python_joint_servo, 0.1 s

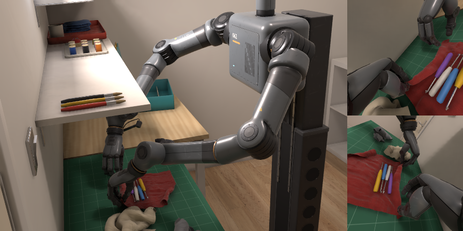R joints 55 48 -81 82 93 -28 -29, 595 -122 830, -1 1 -100, 46 89 1, 31, tips 17 23 123, 26 70 125, 6 71 124, -15 71 121. L joints 35 33 -63 82 20 -40 45, 613 64 822, 4 -3 -100, -91 41 -5, 0, tips 17 -43 121, 24 -57 124, 6 -55 124, -13 -51 121. Torso joints 757. Base. Camera 732 1206 1581, -25 -89 -38, -95 29 -6
right.servo_j([0.954, 0.844, -1.416, 1.434, 1.622, -0.488, -0.503])
right.gripper.move(0.031)
right.move_thumb(0.017, 0.023, 0.123)
right.move_index(0.026, 0.070, 0.125)
right.move_middle(0.006, 0.071, 0.124)
right.move_ring(-0.015, 0.071, 0.121)
left.servo_j([0.605, 0.578, -1.103, 1.429, 0.353, -0.696, 0.783])
left.gripper.move(0.000)
left.move_thumb(0.017, -0.043, 0.121)
left.move_index(0.024, -0.057, 0.124)
left.move_middle(0.006, -0.055, 0.124)
left.move_ring(-0.013, -0.051, 0.121)
torso.move(0.757)
base.move(0.000, 0.000, 0.000)

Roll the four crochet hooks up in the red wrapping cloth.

right.servo_j([0.940, 0.788, -1.334, 1.325, 1.794, -0.620, -0.801])
right.gripper.move(0.035)
right.move_thumb(0.017, 0.021, 0.123)
right.move_index(0.026, 0.072, 0.125)
right.move_middle(0.006, 0.072, 0.124)
right.move_ring(-0.015, 0.073, 0.121)
left.servo_j([0.605, 0.578, -1.103, 1.428, 0.353, -0.695, 0.783])
left.move_thumb(0.019, -0.056, 0.116)
left.move_index(0.023, -0.046, 0.120)
left.move_middle(0.006, -0.052, 0.123)
